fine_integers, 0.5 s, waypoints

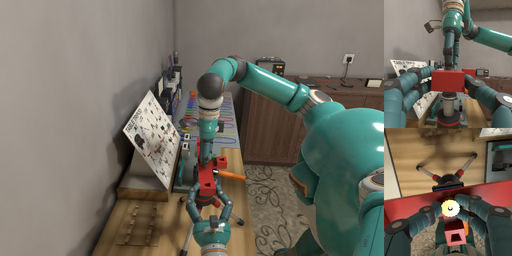R 457 4 292, 3 1 -100, -3 -100 -1, 16, tips 0 -16 145, 12 18 147, -12 17 147. L 446 126 279, 13 -94 33, -99 -14 -2, 35, tips 0 27 145, 12 -26 146, -12 -25 146. Base. Camera 453 655 747, 6 -88 -47, -100 -8 1
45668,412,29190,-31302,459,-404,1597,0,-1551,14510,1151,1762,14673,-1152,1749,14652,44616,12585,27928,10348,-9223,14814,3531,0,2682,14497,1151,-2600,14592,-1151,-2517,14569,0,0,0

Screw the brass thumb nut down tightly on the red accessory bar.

45909,355,29228,-26696,16092,-222,46,0,1197,13011,1151,-595,13665,-1152,-672,13637,44623,12602,27897,10366,-9208,14825,2072,0,-690,13061,1151,334,13422,-1151,410,13316,0,-7,0
